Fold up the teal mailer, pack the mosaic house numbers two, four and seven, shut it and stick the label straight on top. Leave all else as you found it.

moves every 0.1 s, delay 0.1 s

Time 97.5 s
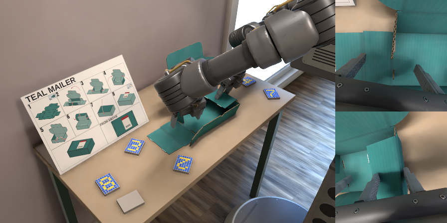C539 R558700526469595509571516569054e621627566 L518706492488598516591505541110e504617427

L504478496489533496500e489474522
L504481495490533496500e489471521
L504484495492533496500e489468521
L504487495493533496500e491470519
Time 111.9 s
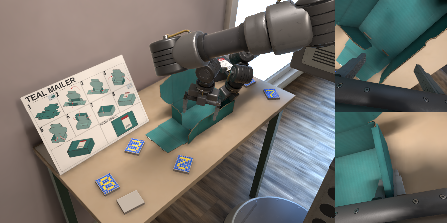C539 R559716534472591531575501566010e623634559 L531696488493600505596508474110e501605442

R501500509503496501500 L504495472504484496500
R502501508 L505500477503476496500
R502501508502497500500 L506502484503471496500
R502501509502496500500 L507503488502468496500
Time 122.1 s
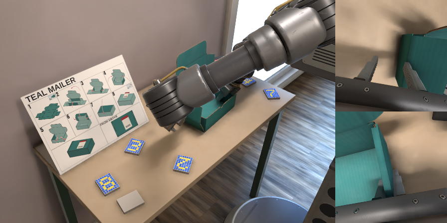C539 R560716542468591527566500575009e625627569 L513703488528578557560440552058e501613399

L519488517510503493500
L520489516506502495500
L519490517e500502506
L517492518500500500500e498500510
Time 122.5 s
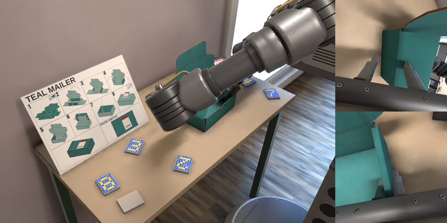C539 R560716542468591527566500575009e625627569 L521699495535569563557431545058e502615399

L515494518497499503500
L513498515494498505500
L509500513492497508500
L506503510489497511500
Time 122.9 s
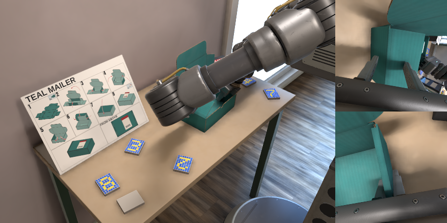C539 R560716542468591527566500575009e625628569 L526697501528576559560438550058e501615405

L503505506487496513500
L502507504486496513500
L500508503486495513500
L499510502485495514500
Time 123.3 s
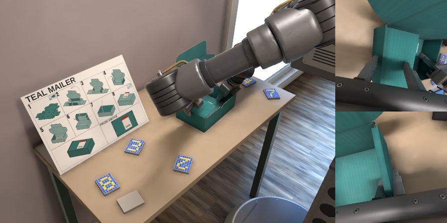C539 R560716543468591527566500575009e625628569 L527699502511589545566460563058e501615416

L498511502486495515500e505500541
L498512503487495515500e508502542
L497513503490495514500e511505536
L496513503493496514500
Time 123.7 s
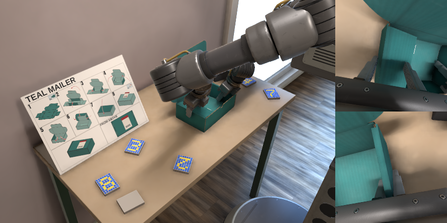C539 R560716543469591528566500575009e625628568 L527703503492595531567482572058e503615428

L496511502496497511500
L497508501498498508500
hold
hold
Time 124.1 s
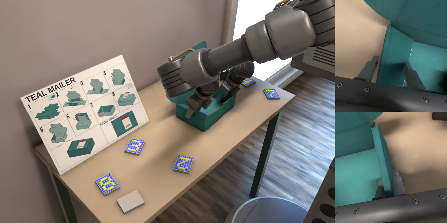C539 R560716543469591528566500575009e625627568 L526706504478594526566495575058e507618436

hold
hold
hold
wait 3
L497503500500499502475
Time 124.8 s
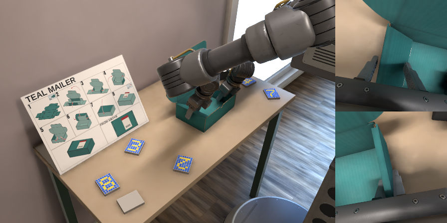C539 R560716543468591528566500575009e625627568 L526706504478594526566495575059e507618436

L495505499501499504500
L493509499501499506500
L492512498501499506500
L495515500501499505497
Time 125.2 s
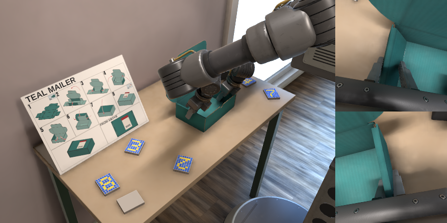C539 R560716543469591528567500575009e625628568 L524709503471592527565498576034e508620436

L495515499501499504500
L497512499501499503500
L498507499501500502500
L499504500
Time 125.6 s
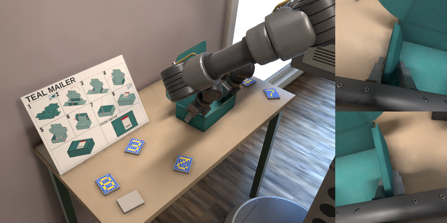C539 R560716543468591528566500575009e625628568 L523713503467590528565500576033e509621435

hold
L499502500
hold
hold
L498500499500500500467
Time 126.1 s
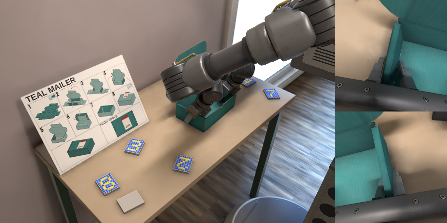C539 R560716542468591528566500575009e625627568 L523713503467590528565500576033e509622435

L496500497
L495499496
L494498495
hold
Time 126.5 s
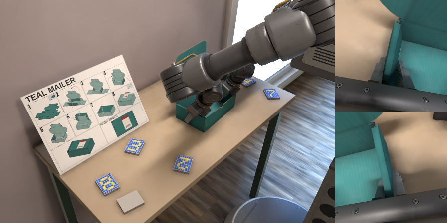C539 R560716542468591527566501575009e624627568 L522713502467590529565499576024e509621434

hold
hold
hold
hold
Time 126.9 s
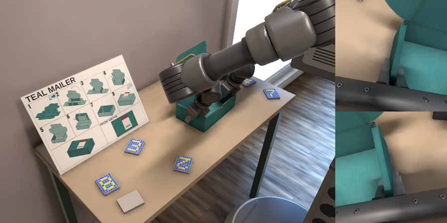C539 R560716542468591527566500575009e625628568 L521713501467590528565500576009e508621433

L499502501
L499505500e500499503
L498508500
L498512500
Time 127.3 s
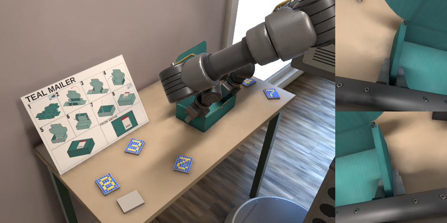C539 R560716542468591528566500575009e625627568 L522713501467590529565500576009e508621434

L498515500
L498518500
L498519499
hold
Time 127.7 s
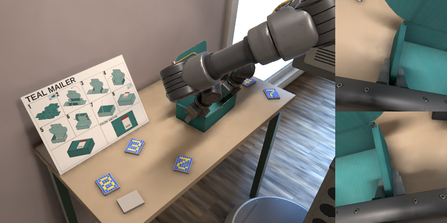C539 R560716542468591528566500575009e624627568 L521713501466590529565500576009e508620434

hold
hold
hold
hold
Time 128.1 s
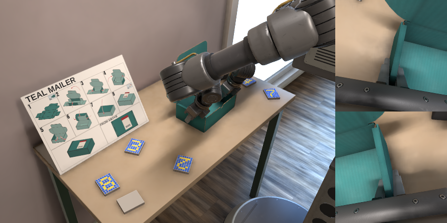C539 R560716542468591528566500575009e624628568 L522713501467590529565500576009e508621434

hold
hold
hold
R499505501502500501540 L498515499500499500540
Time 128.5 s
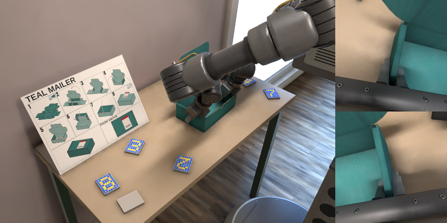C539 R560716542468591528566500575009e624628568 L522713501467590529565500576009e508621434

R499504501501500501540 L499512499500499500540
R499499501501500501540 L500505498500500500540
R499493501500499502540 L502491499501500500540
R499481501498498503540e505490513 L507475495500500501540e494493495
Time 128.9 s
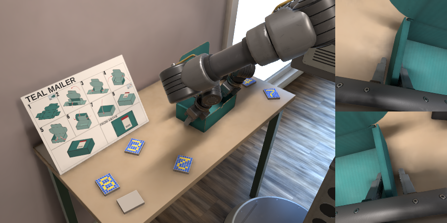C539 R560715542468591528566500575049e625628569 L522715500467590528565500576038e508621433

R500469501495497504536e509485519 L512465490500501501532e493492494
R503461505493498505500e515483525 L511459483500505500500e489488488
R509460511493499504500e522482528 L507458474499509499500e485483481
R520466520494502502500e528482528 L500464462497516499500
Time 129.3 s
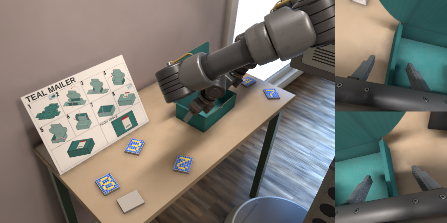C539 R561702544462591520564510577092e631621579 L526700495468590530569500573077e503616428

R532476527496505499500e532484526 L493475452495523499500
R544490535498508496500e537486525 L487489442494529498500
R550502540499509494500e540488521 L484501438494533498500
R552513544499510492500e541490517 L483514436494535498500
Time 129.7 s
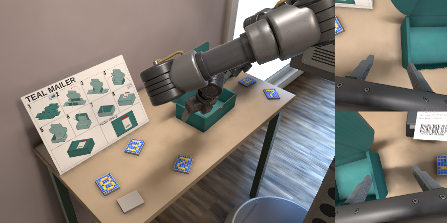C539 R575694556466592518569512571092e646615589 L522692475481593532589503546077e496605401

R549520544500509491500e538493512 L483522439494536498500
R543523543500507491500e531494508 L484526445494535498500
R536521539500505492500 L486525454495533498500
R525516529500503494500 L490520468496525499500
